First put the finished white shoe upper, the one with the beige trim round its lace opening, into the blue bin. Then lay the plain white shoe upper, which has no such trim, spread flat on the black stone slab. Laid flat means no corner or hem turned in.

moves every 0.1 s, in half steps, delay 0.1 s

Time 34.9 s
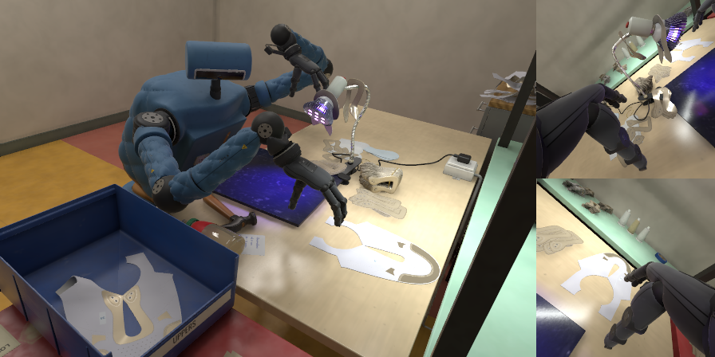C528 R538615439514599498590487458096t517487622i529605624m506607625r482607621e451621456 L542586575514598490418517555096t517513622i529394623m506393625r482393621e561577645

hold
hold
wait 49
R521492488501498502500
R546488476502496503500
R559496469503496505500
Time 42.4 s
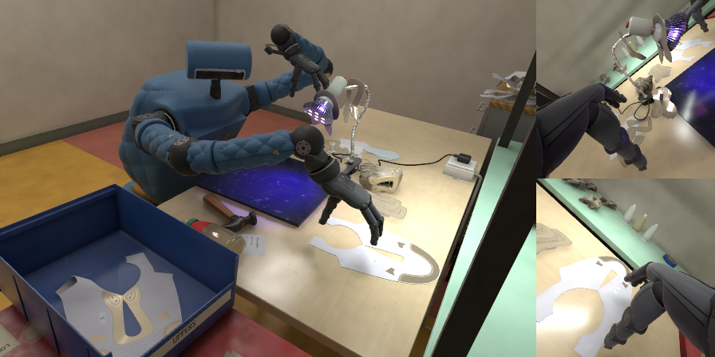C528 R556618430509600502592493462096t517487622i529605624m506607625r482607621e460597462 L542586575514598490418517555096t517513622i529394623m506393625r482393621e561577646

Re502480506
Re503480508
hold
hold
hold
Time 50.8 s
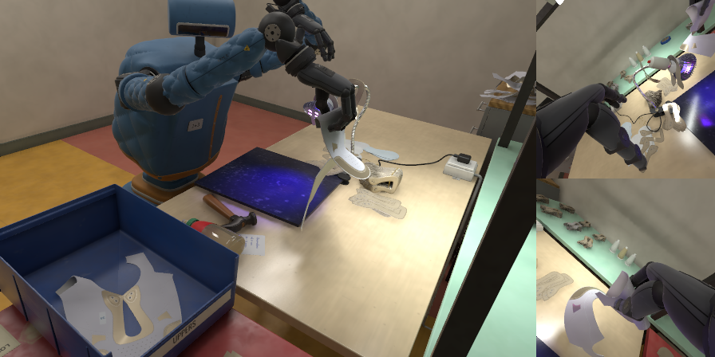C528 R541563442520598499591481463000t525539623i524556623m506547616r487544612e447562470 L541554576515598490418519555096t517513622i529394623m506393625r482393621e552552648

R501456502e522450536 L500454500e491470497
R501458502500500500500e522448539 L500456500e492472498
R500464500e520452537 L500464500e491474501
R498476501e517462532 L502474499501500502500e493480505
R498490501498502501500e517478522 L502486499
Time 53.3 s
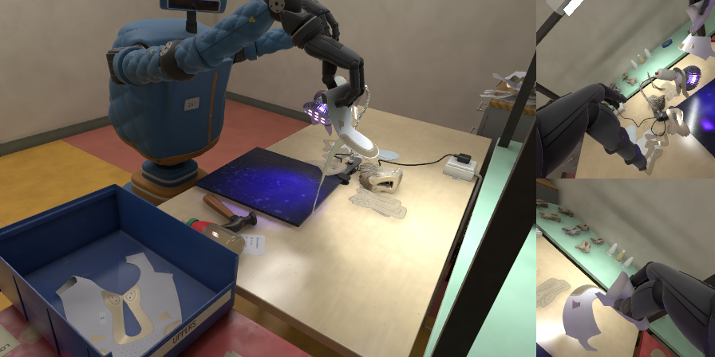C528 R542551441519598500591483463000t525539623i524556623m506547616r487544612e452546482 L542541575514599491418517555096t517513622i529394623m506393625r482393621e549542648

hold
hold
hold
hold
hold
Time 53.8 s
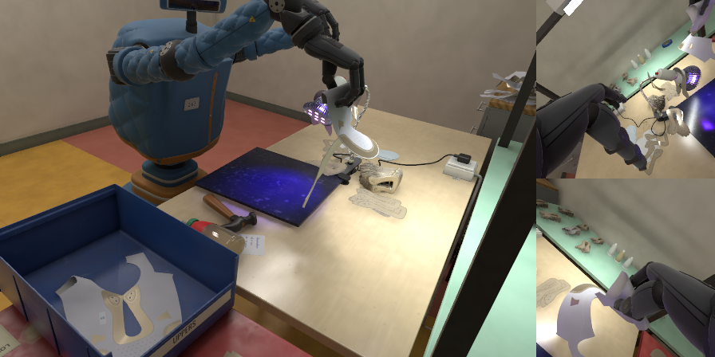C528 R542551441519598500591483463000t525539623i524556623m506547616r487544612e452546482 L542541575514599491418517555096t517513622i529394623m506393625r482393621e549542648

hold
hold
hold
hold
hold
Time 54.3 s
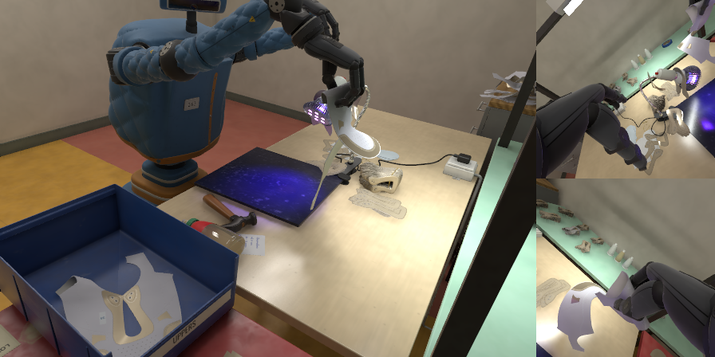C528 R542551441519598500591483463000t525539623i524556623m506547616r487544612e452546482 L542541575514599491418517555096t517513622i529394623m506393625r482393621e549542648

hold
hold
hold
hold
hold
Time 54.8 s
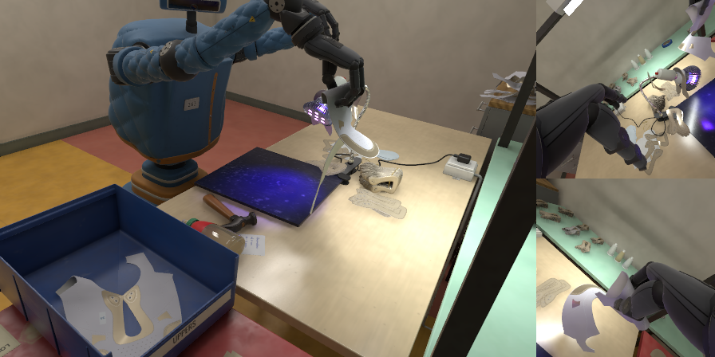C528 R542551441519598500591483463000t525539623i524556623m506547616r487544612e452546482 L542541575514599491418517555096t517513622i529394623m506393625r482393621e549542648

hold
hold
hold
hold
hold
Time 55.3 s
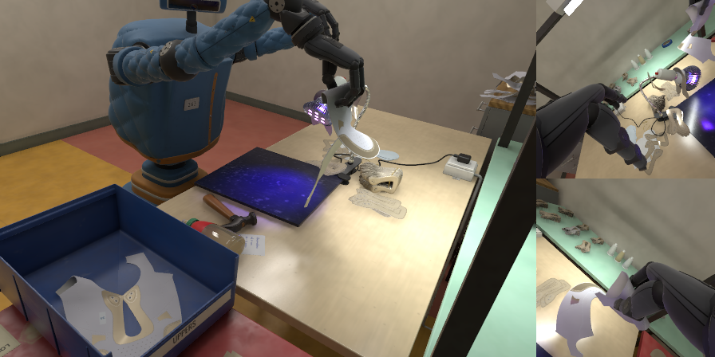C528 R542551441519598500591483463000t525539623i524556623m506547616r487544612e452546482 L542541575514599491418517555096t517513622i529394623m506393625r482393621e549541648

hold
hold
hold
hold
hold
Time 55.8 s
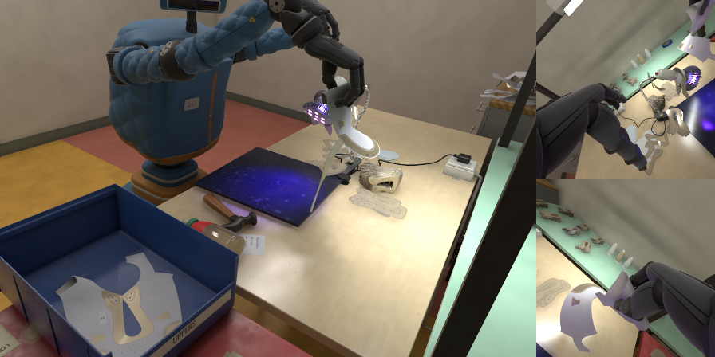C528 R542551441519598500591483463000t525539623i524556623m506547616r487544612e452546482 L542541575514599491418517555096t517513622i529394623m506393625r482393621e549541648

hold
hold
hold
hold
hold
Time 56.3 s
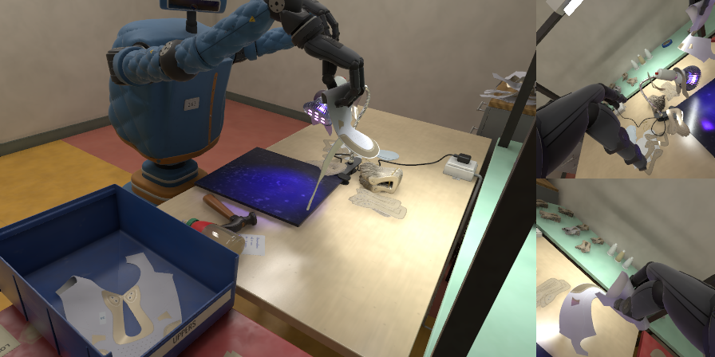C528 R542551441519598500591483463000t525539623i524556623m506547616r487544612e452546482 L542541575514599491418517555096t517513622i529394623m506393625r482393621e549541648

hold
hold
hold
hold
hold
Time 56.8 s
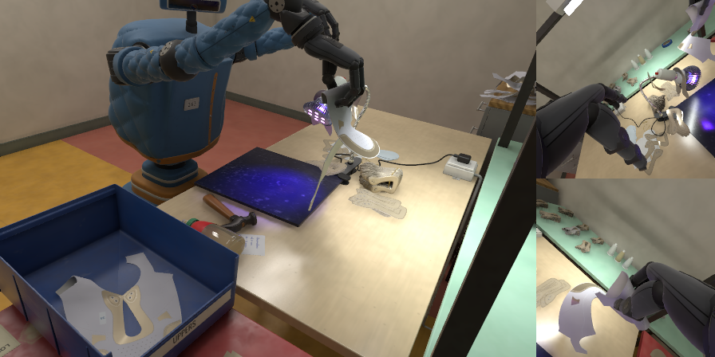C528 R542551441519598500591483463000t525539623i524556623m506547616r487544612e452546482 L542541575514599491418517555096t517513622i529394623m506393625r482393621e549541648

hold
hold
hold
hold
hold
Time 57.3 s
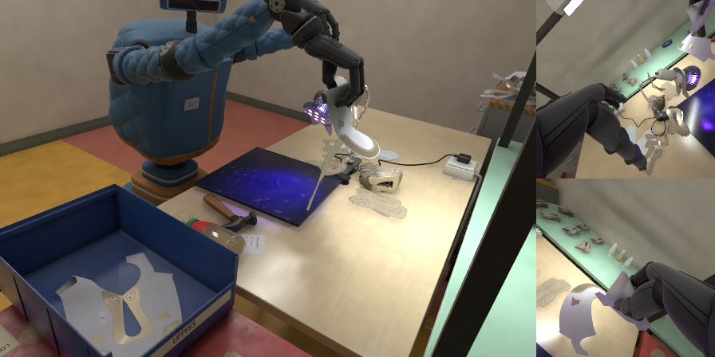C528 R542551441519598500591483463000t525539623i524556623m506547616r487544612e452546482 L542541575514599491418517555096t517513622i529394623m506393625r482393621e549541648

hold
hold
hold
hold
hold
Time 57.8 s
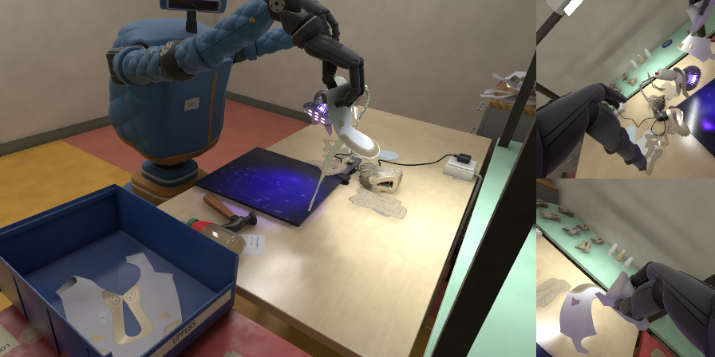C528 R542551441519598500591483463000t525539623i524556623m506547616r487544612e452546482 L542541575514599491418517555096t517513622i529394623m506393625r482393621e549541648

hold
hold
hold
hold
hold
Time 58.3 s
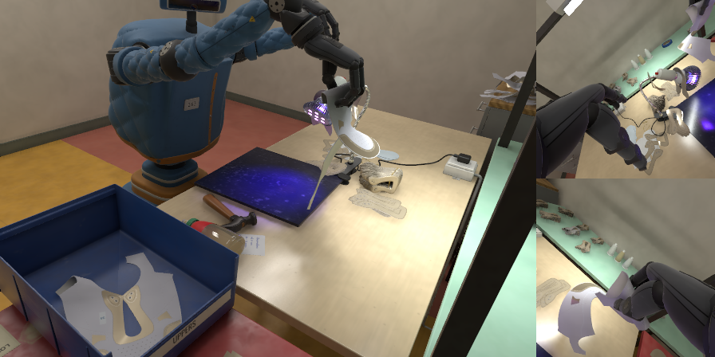C528 R542551441519598500591483463000t525539623i524556623m506547616r487544612e452546482 L542541575514599491418517555096t517513622i529394623m506393625r482393621e549541648

hold
hold
hold
R480498516
R462498529501500497500
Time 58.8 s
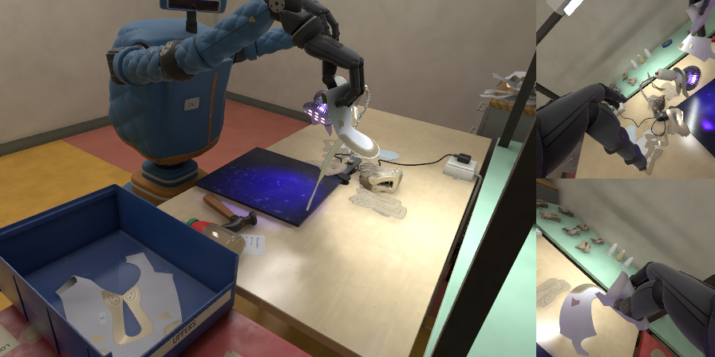C528 R542551441519598500591483463000t525539623i524556623m506547616r487544612e452546482 L542541575514599491418517555096t517513622i529394623m506393625r482393621e549541648

R447500536
R435500547
R426500555502500499500
R420500560
R413500564503498498500e434532470
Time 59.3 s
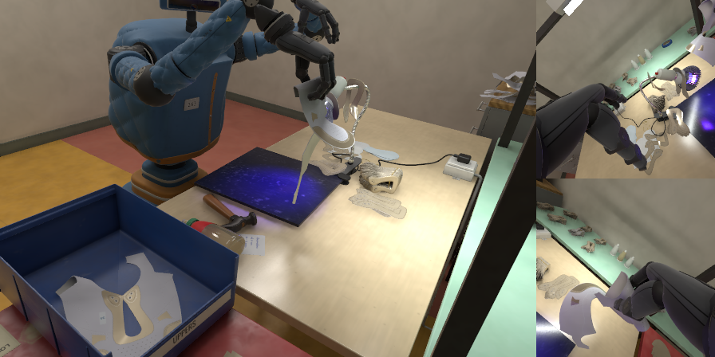C528 R528551452521598499591481463000t525539623i524556623m506547616r487544612e438560470 L542541575514599490418517555096t517513622i529394623m506393625r482393621e549542648

R410498567
R410498567502500499500
R415500570502500499500
R421502576503498498500
R432502585
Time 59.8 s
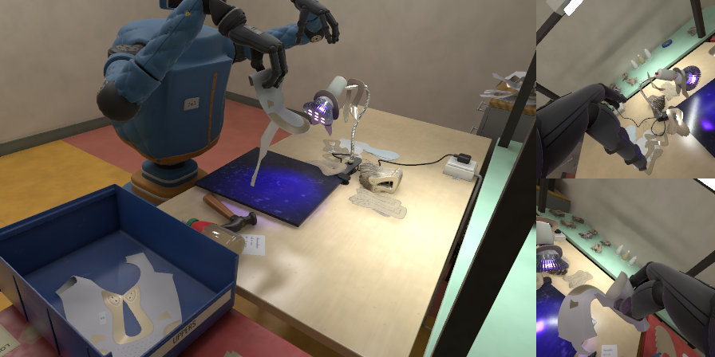C528 R504552469523597500590478463000t525539623i524556623m506547616r487544612e420567463 L542541575514599491418517555096t517513622i529394623m506393625r482393621e549541648

R444502595503500501500e479498495
R460502600503500498500e486478497
R473502606e497464499
R488502610502498499500e519458504
R503504610502498499500e538452510
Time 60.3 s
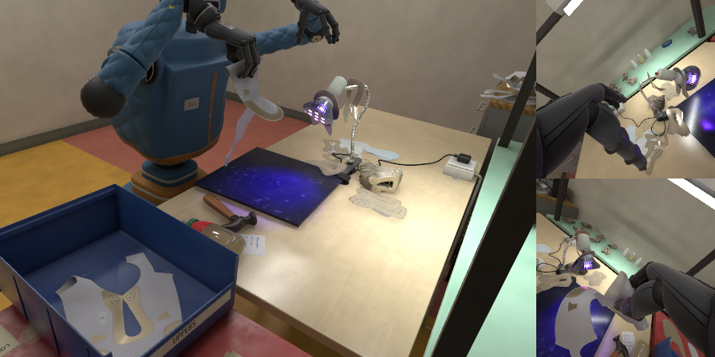C528 R491553495526597501590477462000t525539623i524556623m506547616r487544612e414564462 L542541575514599491418517555096t517513622i529394623m506393625r482393621e549542648

R510506610503500498500e546446514
R512508606e552444520
R515520592502500499500e546450522
R519536570e542474519
R521554520502502503500
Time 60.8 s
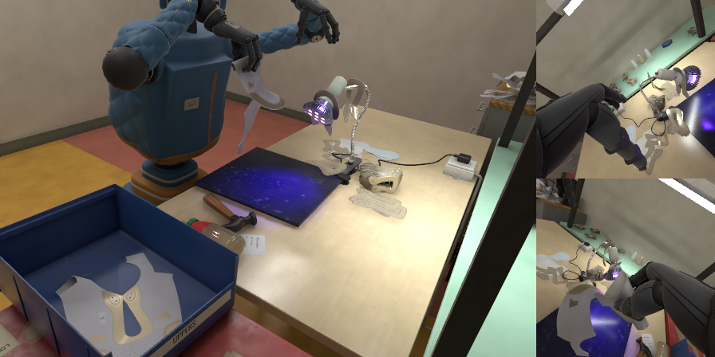C528 R493557523527596502589476462000t525539623i524556623m506547616r487544612e427548467 L542541575514599491418517555096t517513622i529394623m506393625r482393621e549541648

R521566474505504507500
R519570453505504507500
R516570453502504506500
R517570454502504506500
R519570453502504506500
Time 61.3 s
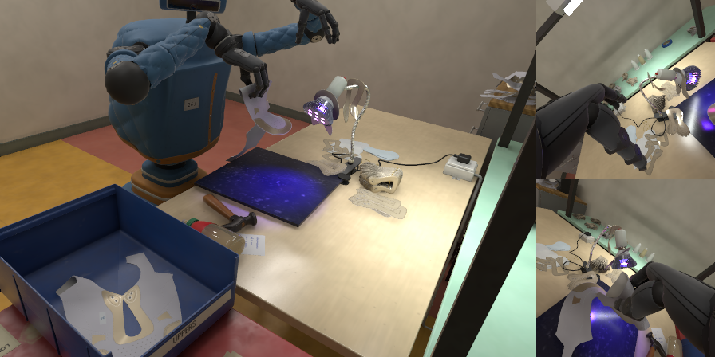C528 R499575519522597504589482459000t525539623i524556623m506547616r487544612e426558465 L542541575514599491418517555096t517513622i529394623m506393625r482393621e549542648

R518570452502504506500
R518568452502504506500
R519566453502504506500
R519566453502504506500i499489494
R518560456502504506500
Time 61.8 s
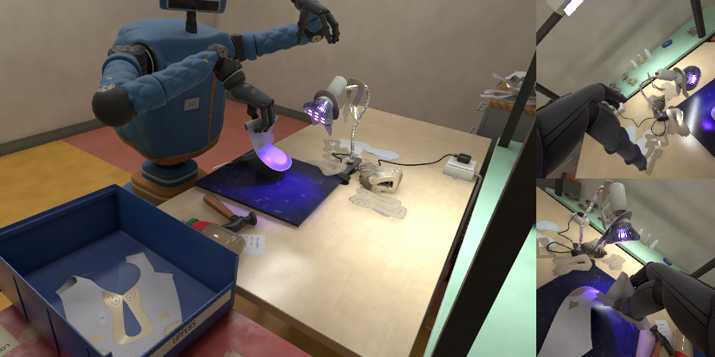C528 R505595505516599505589488455000t525539623i524556623m506547616r487544612e418571462 L542541575514598490418517555096t517513622i529394623m506393625r482393621e549542648

R516554460502502506500
R516552460502502503500i499489495
R516552460502504503500
R516552460502504506500
R516550460502504506500
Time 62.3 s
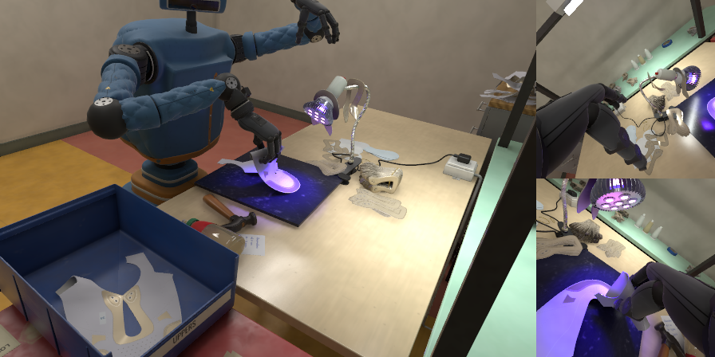C528 R510612493510599507588495452000t525538623i524555622m506547616r487544612e415578463 L542541575514598490418517555096t517513622i529394623m506393625r482393621e549542648

R515544465501502504500
R511534473501502504500
R504516485
hold
R498498501
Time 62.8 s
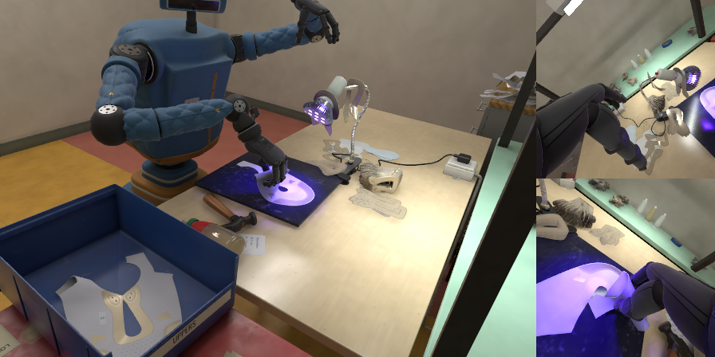C528 R513623485505599509587500451000t525538623i524555622m506547616r487544612e416582464 L542541575514599491418517555096t517513622i529394623m506393625r482393621e549542648

hold
hold
R485496510500492500500
R472496519500484500500
R466496521499482498500
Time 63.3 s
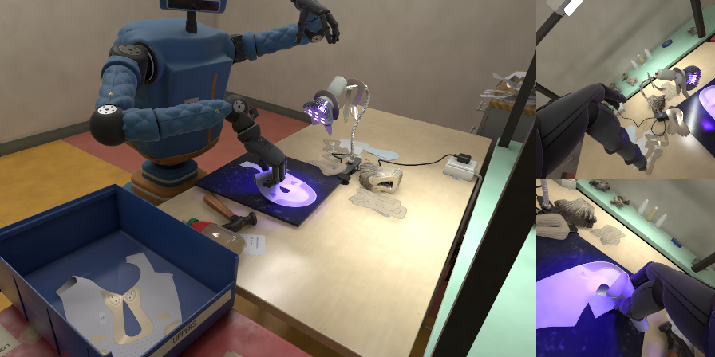C528 R512623485505599509588499453000t525538623i524555622m506547616r487544612e414582463 L542541575514599491418517555096t517513622i529394623m506393625r482393621e549542648

R466496521500482500500
R468496520500482500500e473490496
R472496516500484500500
R484496511500490500500
hold
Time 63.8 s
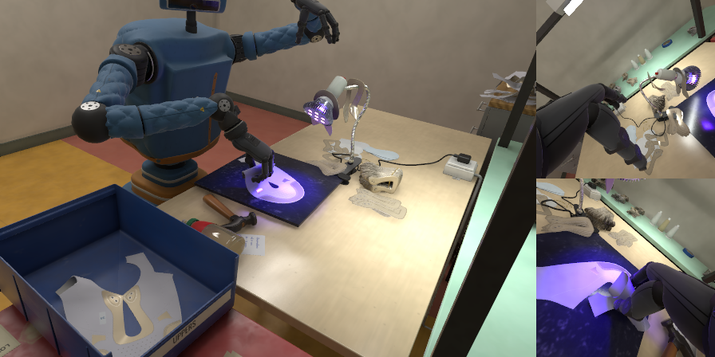C528 R504623490504600509595499468000t525538623i524555622m506547616r487544612e406581462 L542541575514599491418517555096t517513622i529394623m506393625r482393621e549542648

hold
hold
R498492501t491493500i501507503m500517509r499516509
R498488501t489486500i501515503m500525510r498520508
R498486501t488479499i502523502m500528507r498523506
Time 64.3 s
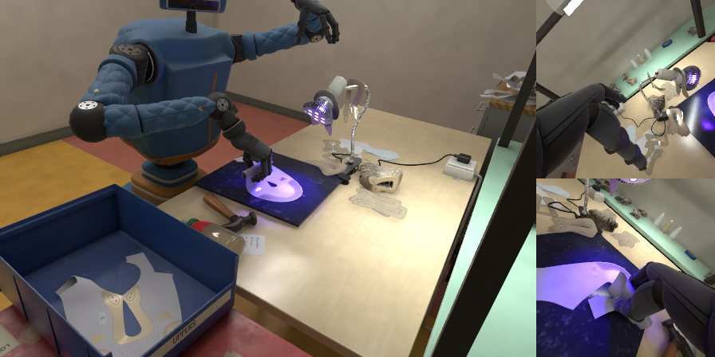C528 R503622491504599509595499470005t521535623i525558624m506556622r487553618e405580462 L542541575514599491418517555096t517513622i529394623m506393625r482393621e549542648

R498486501t494477499i502521500m500519501r498519502
R497482499t501482500i502516500m500515499r498518501
R496476498t503485501i501513500m500514499r498520500
R494456495t503486501i501514500m500515500r498519500
R491434487t502485500i501515500m500516500r498519500
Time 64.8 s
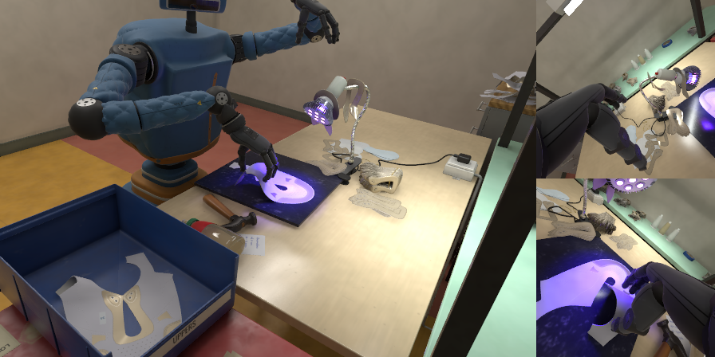C528 R502617490504599509595499470065t516505624i527587625m506587625r484586621e405579462 L542541575514599491418517555096t517513622i529394623m506393625r482393621e549542648

R482418474t501484498i501515499m500517500r499516500
R473410460i501510498m500512499
R465416449r499506499
R459426441
R464440444i500501500r500502500
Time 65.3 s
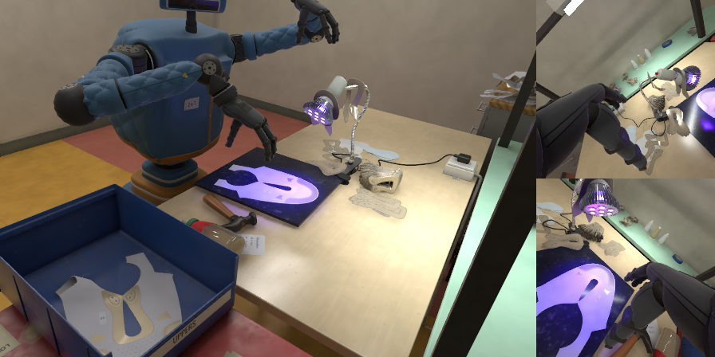C528 R496596480504599509595499470096t517488622i529605623m506607624r482606621e399571461 L542541575514598490418517555096t517513622i529394623m506393625r482393621e549542648

R473454458r500501500e477480501
R484474477
hold
hold
hold
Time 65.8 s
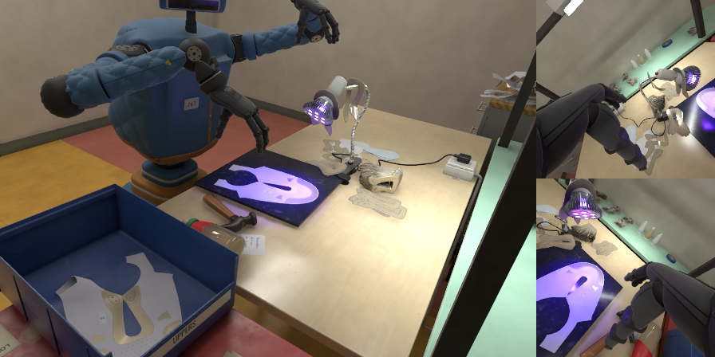C528 R491588472504599509595499470096t517487622i529606624m506607624r482607621e393566461 L542541575514599491418517555096t517513622i529394623m506393625r482393621e549542648

hold
hold
hold
hold
hold
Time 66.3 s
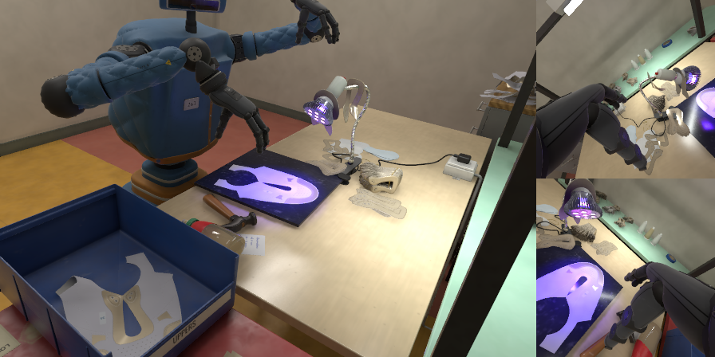C528 R491588472504599509595499470096t517487622i529606624m506607624r482607621e393566461 L542541575514599491418517555096t517513622i529394623m506393625r482393621e549542648

hold
hold
hold
hold
hold
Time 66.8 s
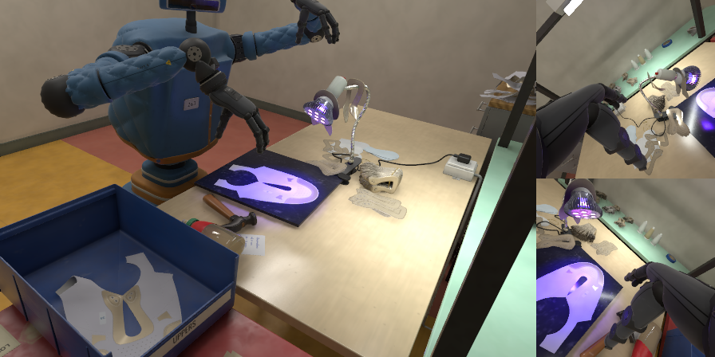C528 R491588472504599509595499470096t517487622i529606624m506607624r482607621e393566461 L542541575514599491418517555096t517513622i529394623m506393625r482393621e549542648

done
